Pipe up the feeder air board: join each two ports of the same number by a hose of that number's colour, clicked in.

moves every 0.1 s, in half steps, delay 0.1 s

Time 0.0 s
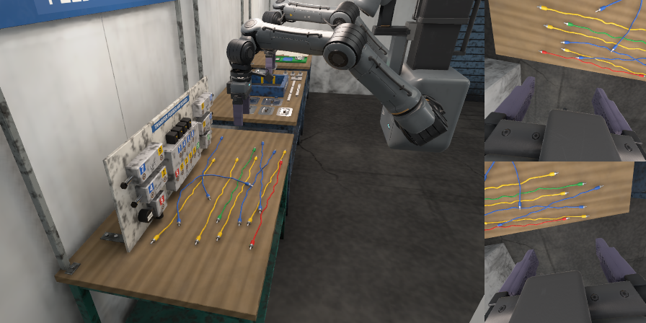C529 R528592630500600500522500597094e598533601 L494601505500600500522500597094e565539478

hold
R500496500 L500496500
R500484500e500484500 L500484500e500484500
R500468500e500466498 L500468500e500466498
R498454500e500456502 L498454500e500456502
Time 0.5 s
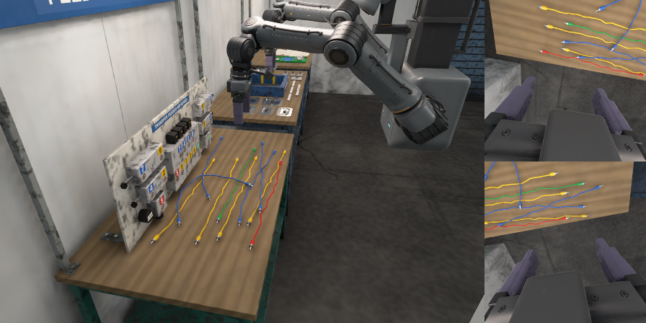C529 R528587630500600500522500597094e598530602 L494596505500600500522500597094e565535478

R500448500e501458508 L500448500e501456510
R500450502e501458506 L500450500e501458508
R500454500e500458502 L500454500e500456502
R500458498e500458500 L500458500e500456500
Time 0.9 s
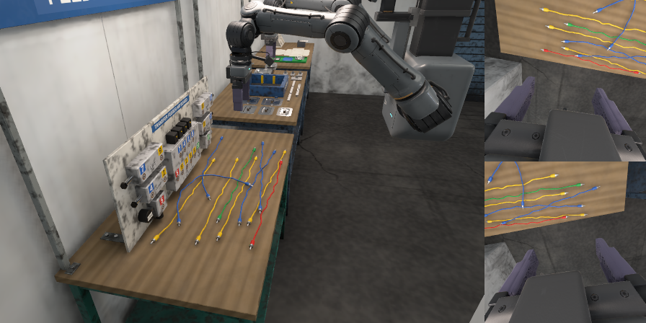C529 R528576630499600500522500597094e599520603 L494585505500600500522500597094e565526479

R500458500e500458498 L500458500e500458500
R500458500e500458500 L500460500e500458500
R500462500e500460498 L500464500e499458496
R500472500e497462490 L500472500e496462488
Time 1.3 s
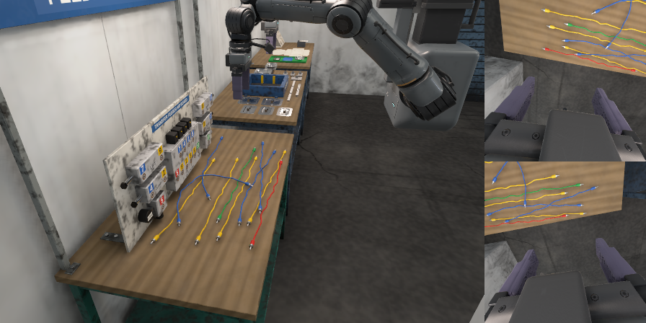C529 R528568630499600500522500597094e599511602 L494576505500600500523500597094e565516479

Re497478490 L500486500e497480490
R500498500
hold
hold
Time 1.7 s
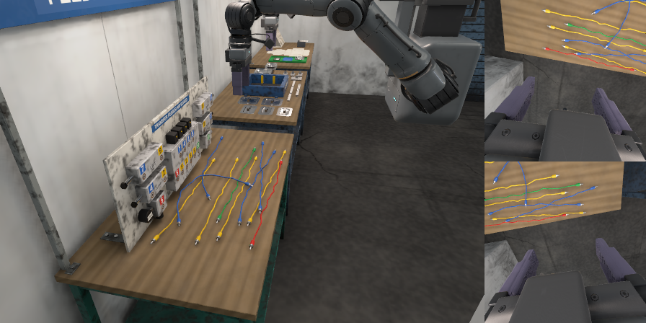C529 R528567630500600500522500597094e598508601 L494576505500600500522500597094e565514478

hold
hold
L500504498
L495516497498502500500
L491536493496506499500
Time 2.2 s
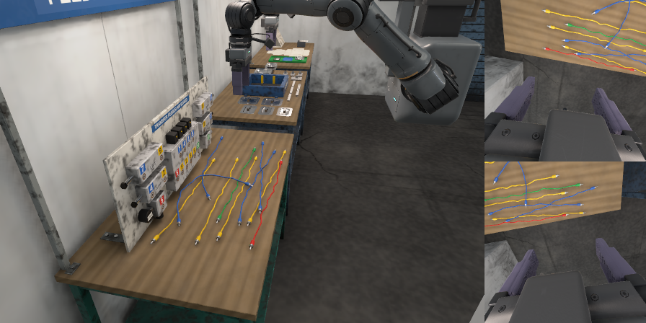C529 R528567630500600500522500597094e598508601 L494576504500600500523500597094e564514477

L489556491494510499500
L486576490494512499500
L484594488494516499500
L484612490492518499500
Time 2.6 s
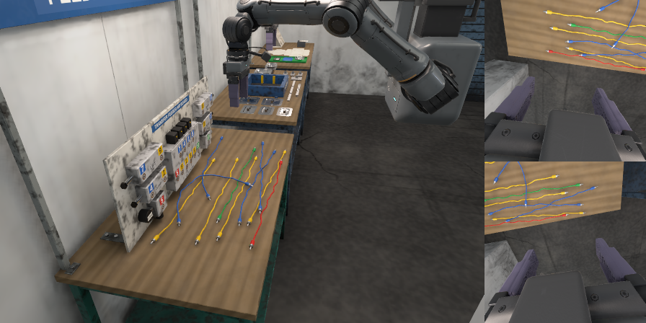C529 R528567630500600500522500597094e598508601 L491590502501600495530504595094e559521474

L487626492494520501500
L490640497497522505500
L494650503499522506500
L502656512503522510500e468582456
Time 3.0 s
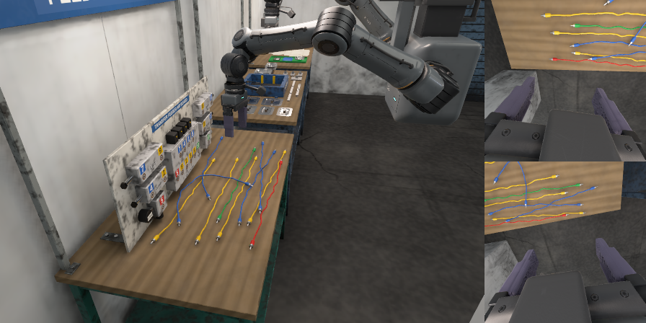C529 R528567630500600500522500597094e598508601 L489624501498600491547509588094e551534469

L511658521508520513500e472588447
L520656528512518514500e478594446
L529650534517514518500e486598443
L537636537521506519500e496596440
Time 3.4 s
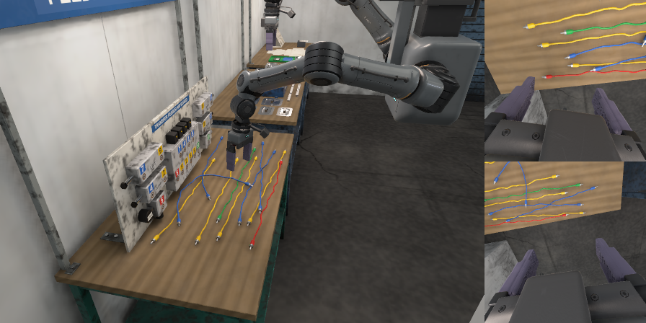C529 R528567630500600500522500597094e598508601 L493658507487599500557508582094e546555458

L544620538523500521500e504596439
L548604538525494523500e513594436
L549584530526486525500e522596438
L549566517524478525500e531590433
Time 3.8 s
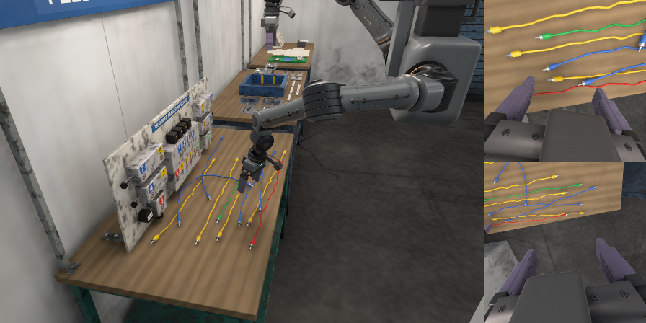C529 R528567630500600500522500597094e598508601 L502679514473595514554503584094e548576445

L547546506524472525500e538580436
L543532492521468523500e544572437
L541520476517464522500e548566441
L539508462513460520500e549556447
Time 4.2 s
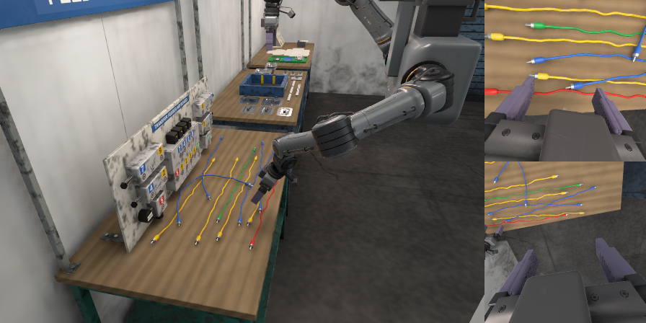C529 R528567630500600500522500597094e598508601 L512689514453586520534497594094e557592432

L538500450509460519500e549546449
L536496442506460515500e550538453
L536492436504462514500e549528457
L536490436500464512500e543522462
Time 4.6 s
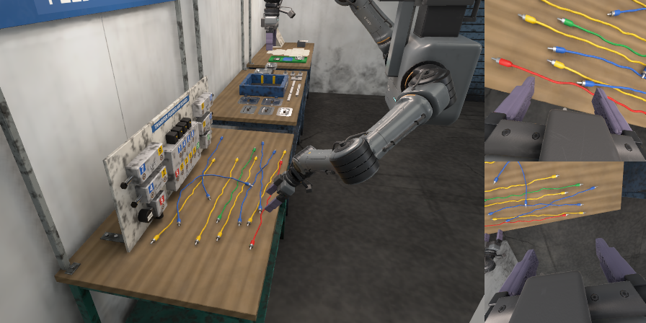C529 R528567630500600500522500597094e598508601 L521688501436577506501493600094e568600421

L534488439499466510500e540518468
L531488445499470508500e533512473
L527488450497474506500
L523490460497480505500
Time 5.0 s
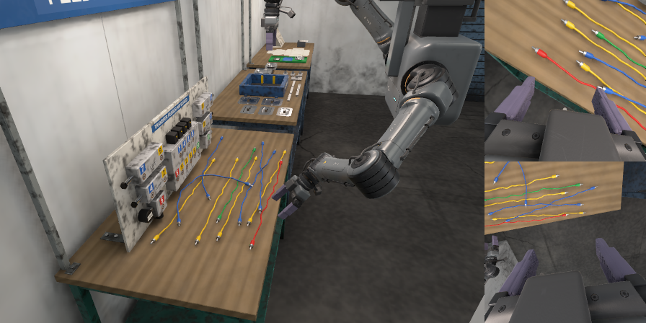C529 R528567630500600500522500597094e598508601 L527686489432573492481494598094e576603415

L516492471496486503500
L512496482498492502500
L505498491
L500498498500498500500
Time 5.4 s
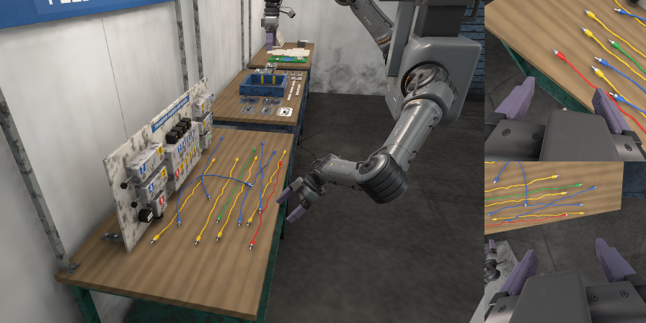C529 R528567630500600500522500597094e598508601 L531685484432571484472495596094e577603413

L500500500
hold
hold
hold
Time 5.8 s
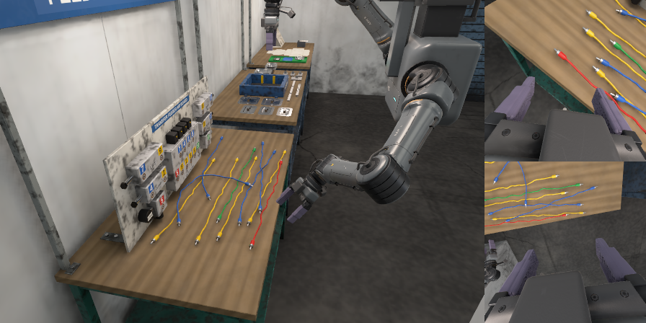C529 R528567630500600500522500597094e598508601 L531684484432572484471495596094e578604413

R498506498498504500500
R498516498496508501500
R497524496492512499500
R495532495488518500500
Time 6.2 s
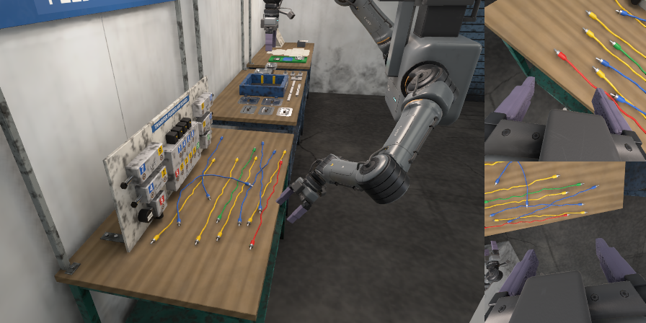C529 R528569630500600498526502596094e597509602 L531684484432572484471495596094e578604413

R493542495486526500500
R493552493484530498500e485516506
R491560493480536499500e481522509
R491566493478542499500e481522511
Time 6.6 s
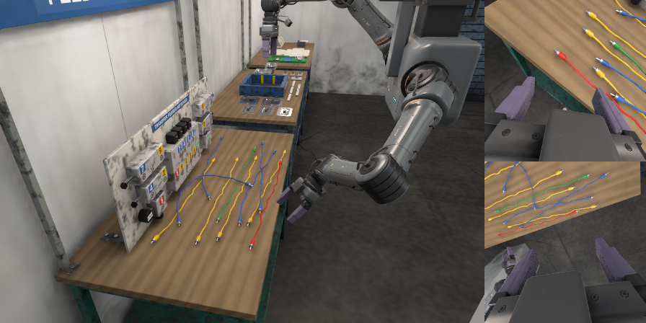C529 R526579628499599486545513588094e594512604 L531684484432572484471495596094e578604413

R491572493475548497500e482524513
R493580495475554495500e480528515
R494586497473560494500e478532515
R494592501473566492500e478534515
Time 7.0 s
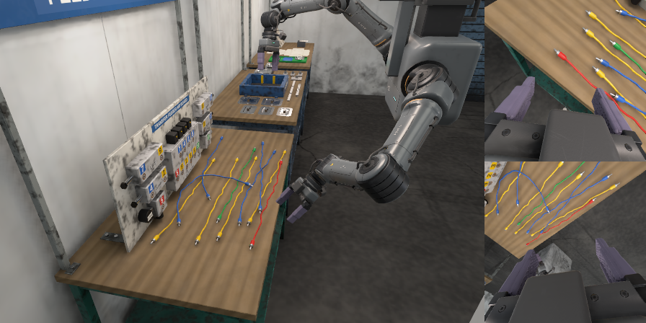C529 R524596627493595470575525561094e590519607 L531685484432572484471495596094e578604413

R497594506472570490500e476538519
R500600512470576488500e477542521
R505604520470580486500e477546521
R512608527472584486500e476548519
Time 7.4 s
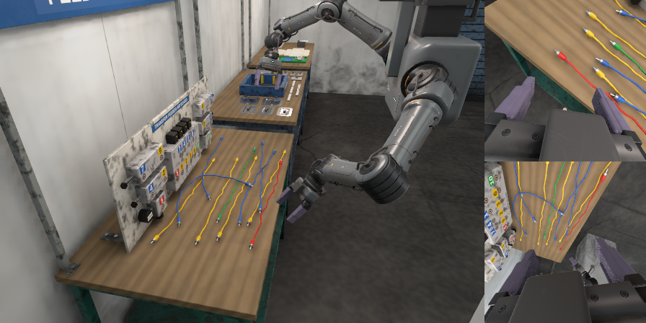C529 R524620629478587455597524497094e585528612 L531684484432572484471495596094e578604413

R519612538471590484500e478552519
R531614546471594484500e481556521
R544616556473596484500e483558521
R558614567476598485500e485560520
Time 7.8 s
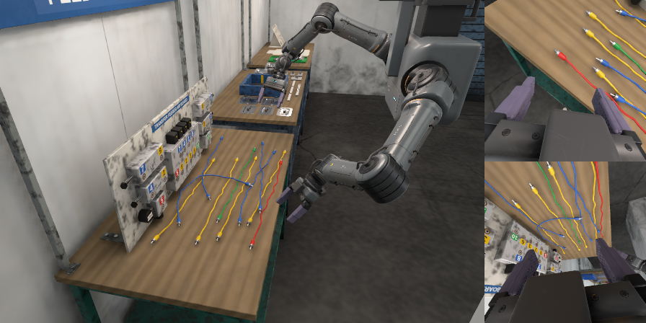C529 R529642637460582459578507438094e581540616 L531685484432572484471495596094e578604413

R573610577478600487500e484566518
R592604582480602489500e489564520
R611596587485602492500e493564521
R630586593489600495500e494572517
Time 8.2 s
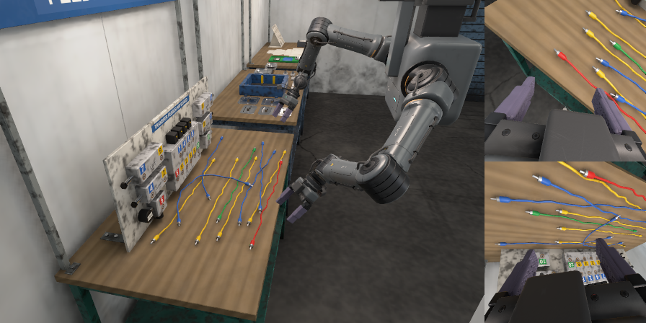C529 R547666654444581483513488402094e578554621 L531684484432572484471495596094e578604413

R648572592496596499500e496576517
R664556592506588501500e500576514
R678536592518576501500e503582508
R688514591532558500500e504592499
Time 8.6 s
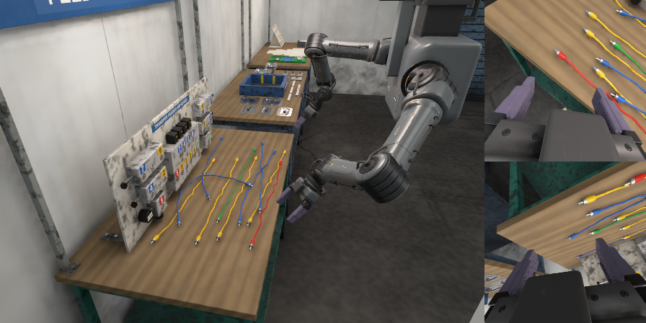C529 R581681675446581523446488416094e578572625 L531684484432572484471495596094e578604413

R684488589545532492500e507600489
R657466583556498478500e511602476
R615456573560464463500e516602468
R569454561560438451500e521598461
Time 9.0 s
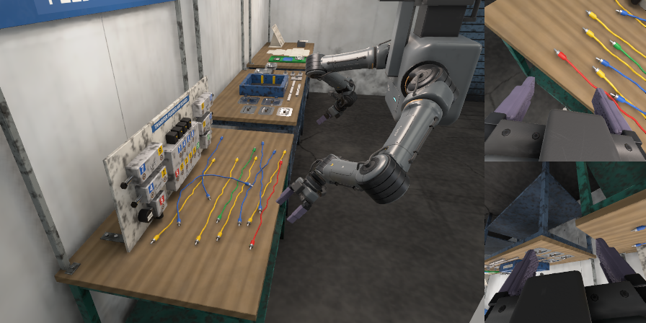C529 R618677693458571557436522426094e581596620 L531685484432572484471495596094e578604413

R527458549558422441500e524588456
R493466535556412438500e528582452
R468478519550406439500e533578449
R456492500546404441500e539572448
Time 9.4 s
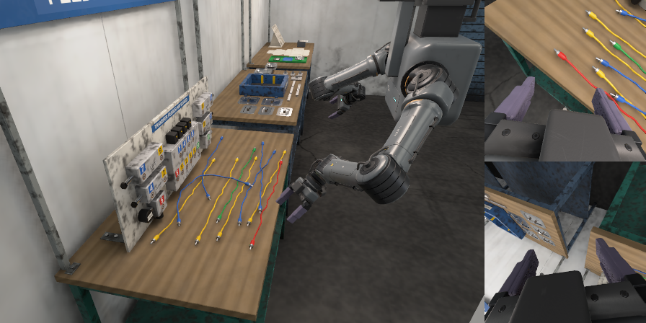C529 R623669703452566558505568427094e588617608 L531685484432572484471495596094e578604413

R449504483541406446500
R447512471536408451500
R453516464530414455500
R459516463527420460500e557554462
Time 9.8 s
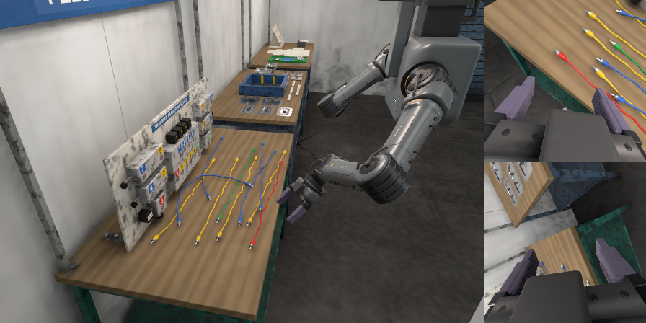C529 R611670697445574538575564484094e599631597 L531684484432572484471495596094e578604413

R465510468523428464500e560550469
R470504474520438469500e558542480
R475496483519446475500e555536490
R478490489517454477500e552532497
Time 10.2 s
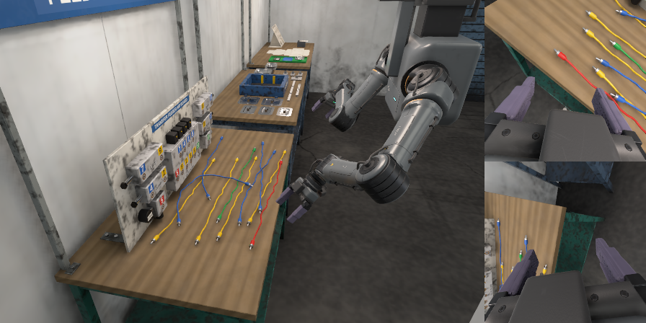C529 R605672692448582525585545529094e613642592 L531684484432572484471495596094e578604413

R479488491515462480500e548528499
R478488489514468484500e547524502
R480490487510472486500e543518502
R480494485508474487500e539516503
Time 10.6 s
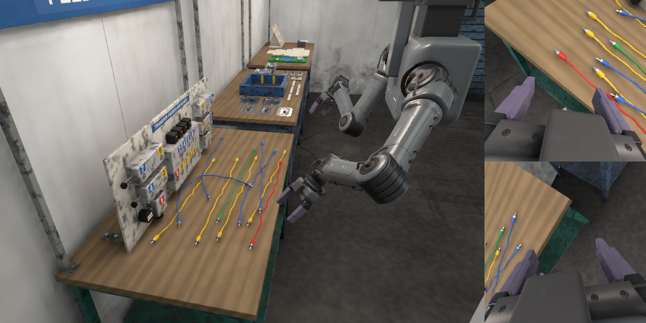C529 R600669689455587520577526558094e624647592 L531684484432572484471495596094e578604413

R482498484508474487500e537514503
R483502482507476489500e535512501
R485504482505480489500
R487504482505482491500
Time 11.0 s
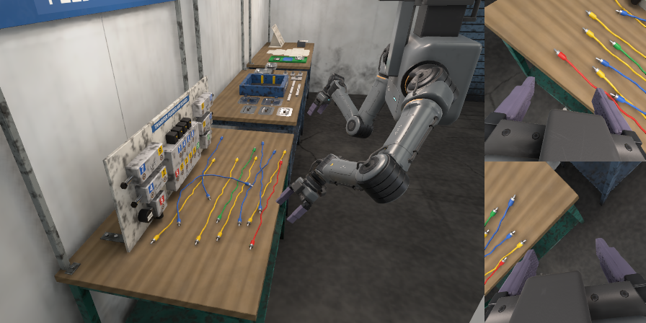C529 R596669685461590517567516572094e632650593 L531684484432572484471495596094e578604413

R489504481503484492500e522508499
R490504483501488494500e523508503
R494504489501490496500e516504502
R495504491502492498500
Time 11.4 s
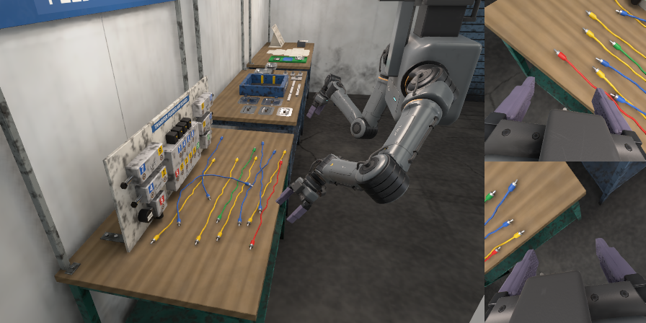C529 R594670682463592515561511578094e636651593 L531685484432572484471495596094e578604413

hold
R499502496500498498500
R500500500
hold
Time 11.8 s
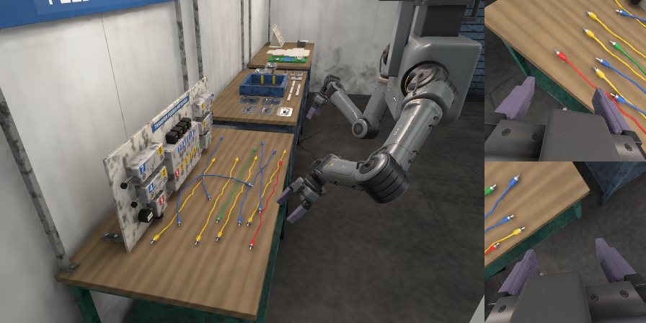C529 R594670681465592514558510581094e637652593 L531684484432572484471495596094e578604413

hold
hold
B503500500
B511499500
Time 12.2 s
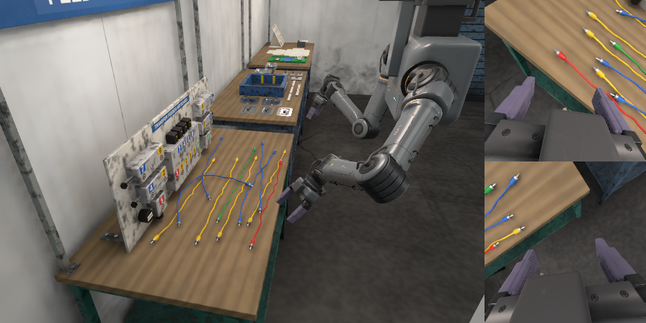C529 R593670681464592514558510581094e636652593 L531685484432572484471495596094e578604413

B523499500
B534498500
B543498500
B551498500
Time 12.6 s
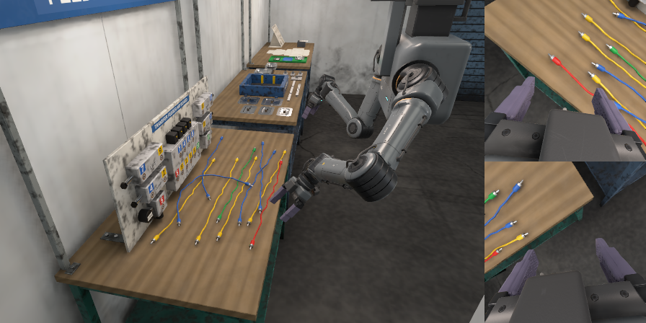C529 R583670684464592514558510581094e623651596 L520684487432572484471495596094e565604417

B558497500
B563497500
B565497500
B565497500
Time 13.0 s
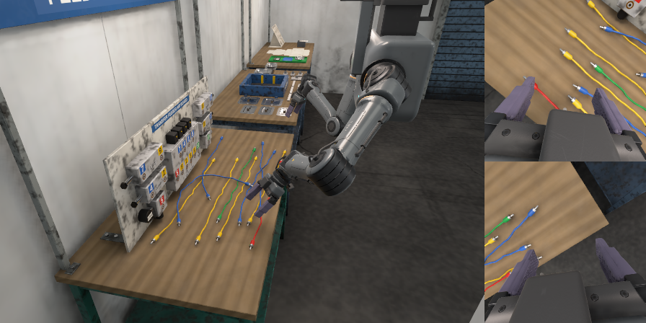C529 R554670692464592514558510581094e597652604 L491684495432572484471495596094e539604424

B563496500
B560497500
B554497500
B547498500
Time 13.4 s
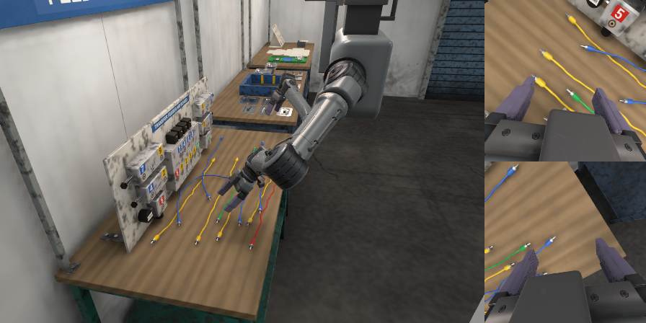C529 R531670699464592515558510581094e572652611 L468684502432572484471495596094e513604432

B539498500
B529499500
B518499500
hold
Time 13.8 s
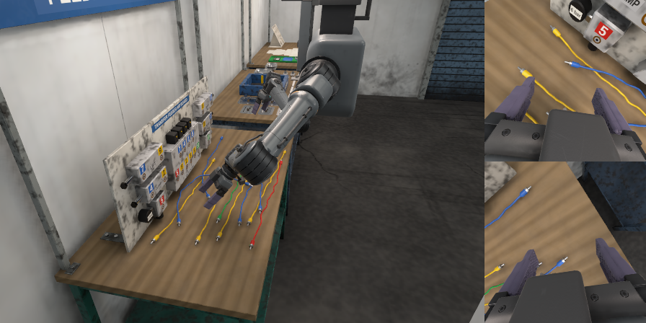C529 R515670703464592514558510581094e559652615 L452684506432572484471495596094e500604435

hold
hold
hold
hold
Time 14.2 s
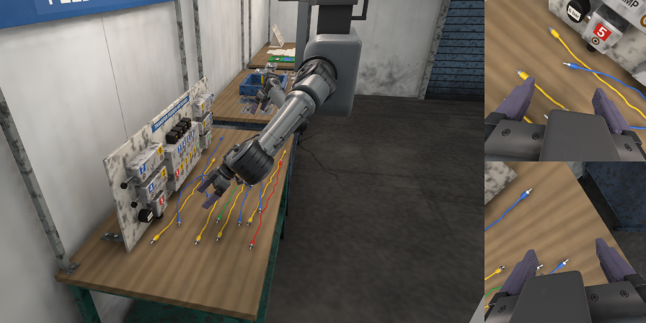C529 R516670703464592514558510581094e559652615 L453684506432572484471495596094e500604435

hold
hold
hold
E499502
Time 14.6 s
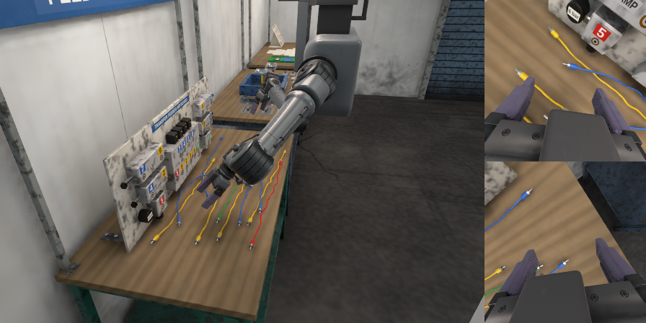C529 R515670703464592514558510581094e559652615 L453684506432572484471495596094e500604435

E492513
E483528
E479535
E484527
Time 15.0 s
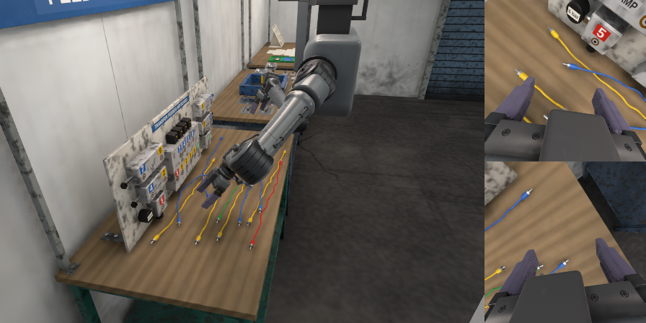C529 R515670703464592514558510581094e559652615 L453684506432572484471495596094e500604435

hold
hold
hold
hold
hold
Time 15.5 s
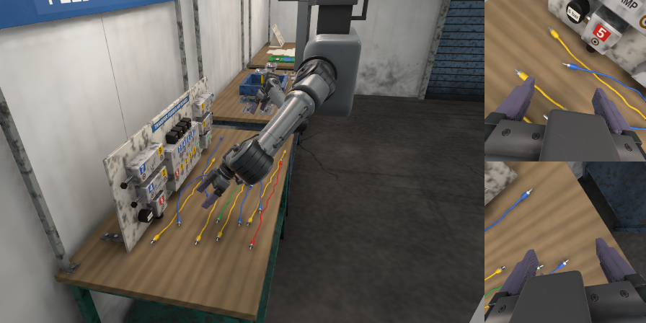C529 R515670703464592514558510581094e559652615 L453684506432572484471495596094e500604435

hold
R498510482500504498460 L507506503502496500460
R494522462497510497460 L514510507502492498460
R494528454494518493460 L518514508503486495460
R496528454493526489500 L518516508506478492500
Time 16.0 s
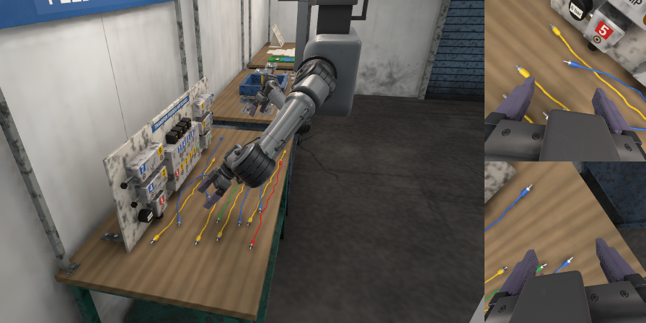C529 R514674697468594515565510576085e566653611 L455686507435573481465494594094e504610436

R497526460493530489460 L516514507506474492500
R497524462491532490460 L517512502506472492500
R496522462491534490469 L513510503506472492500
R496524464492536492500 L513512503506472490460
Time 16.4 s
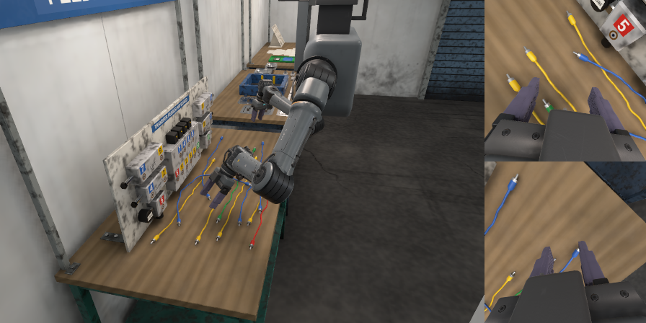C529 R513680688481597516582507557028e582654617 L459689508445579472446492584065e518626440

R496524464492536494500 L515514503508472490461
R494524462495536495500 L515514503508470492500
R494524464497536497500 L515514503506470492500
R494522464500536498500 L513514505506472492500
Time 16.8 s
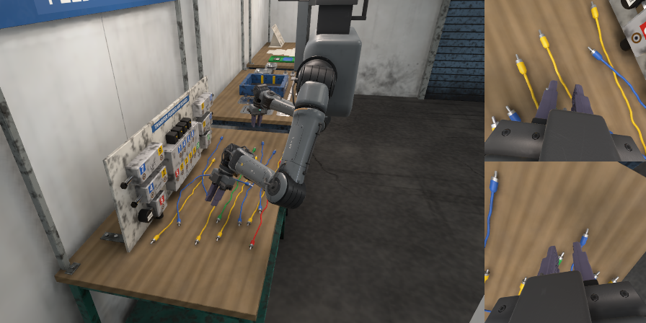C529 R512686679490598517596504529026e591652625 L462693509459584465427493568026e527636448

R494522464504536499500 L513514505506472490500
R496524466508534498500 L515514505506472490500
R497524468510534498500 L515514505508472492500
R495524470510534498500 L513516505508472492500
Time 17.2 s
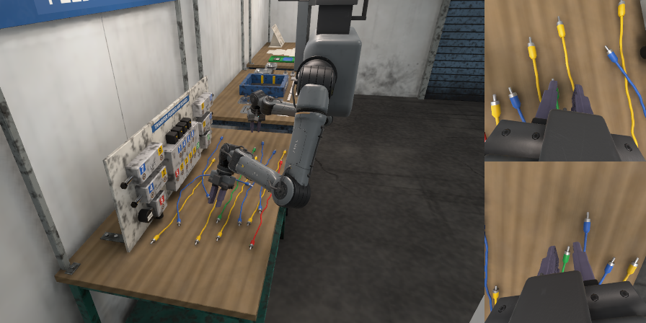C529 R511690672497597524600502506026e598648638 L465696510472588463415494552026e532642456

R495524470510534500500 L511516504506472490500
R495524468512534497500 L511516504506474490500
R496530466511532495500 L511518504506476492500
R496534466512528497500 L509520504505478495500
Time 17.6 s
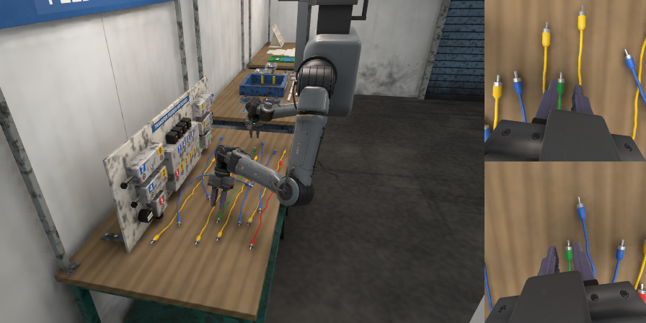C529 R511696666506594533598500481026e594643653 L468700511485592463406498534026e536647463

R497536470508520498500 L507518503503484495500
R498534480504512499500 L504516501502492498500
R497520488
L500502500
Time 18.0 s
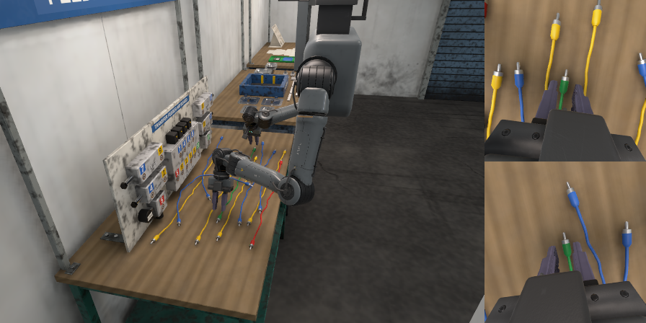C529 R510703661511593536596500471026e589643655 L469703511490593464404500526026e537648466

hold
R500500500
R500504500 L500502500500500500497
R500514500500498500500 L498514500
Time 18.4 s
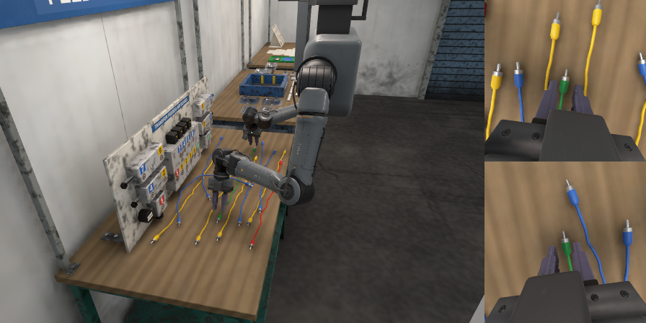C529 R510704661510593536596500471026e590643654 L469703511490593464404500526026e537648466

R500526500500496500500 L498528500
R500536500500496500500 L498536500
R500540500500496500500 L500540500500502500500
R500534500 L500534500
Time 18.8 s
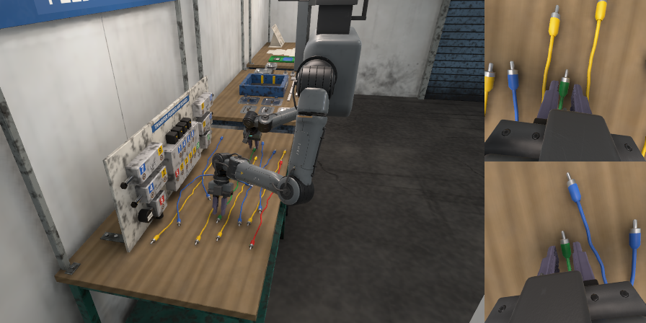C529 R510710661510593536597500474026e590645650 L468710511490593464404500527023e537648467

R500522500 L500522502
R498510500500500500500 L498510502
hold
L500500500
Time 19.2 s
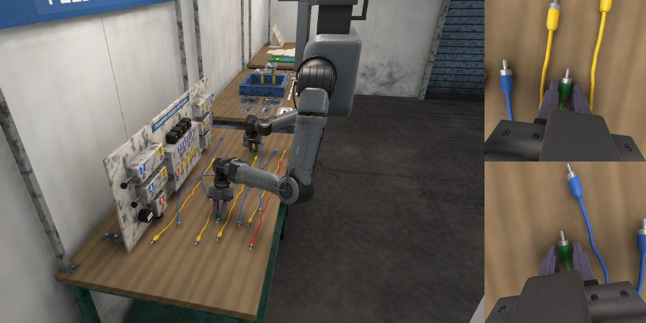C529 R510713661510593536597500474026e590646648 L468713511490593464404500527023e537648467

R500500500500500500474 L500500500500500500477
hold
hold
hold
hold
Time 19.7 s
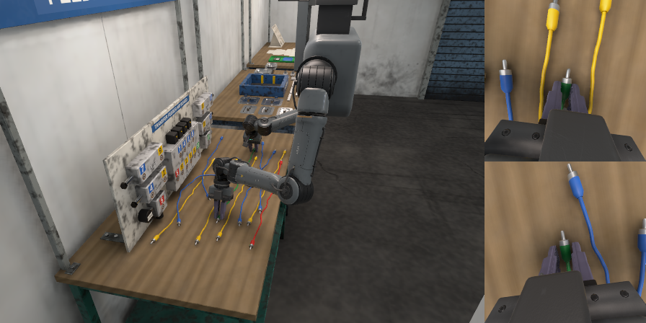C529 R510713661510593536597500474015e590646648 L468713511490593464404500527014e537648467

hold
hold
hold
R505480497 L508478500
R513456493 L518456500502502500500
